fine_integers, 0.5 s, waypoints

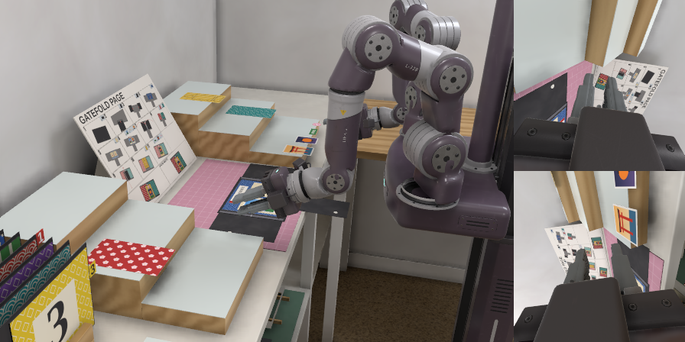R 328 -298 121, 95 -1 -31, -31 1 -95, 32. L 448 268 130, 90 0 -43, 43 0 90, 17. Base. Camera 162 1339 713, 21 -89 -41, -97 -24 2
32811,-29751,12095,-14250,14478,-10467,3233,44842,26762,12993,15270,15248,9687,1734,0,0,0

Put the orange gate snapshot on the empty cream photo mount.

36429,-29711,5055,-14122,14297,-10619,3233,44929,26681,12977,15282,15252,9696,1734,-14,7,0
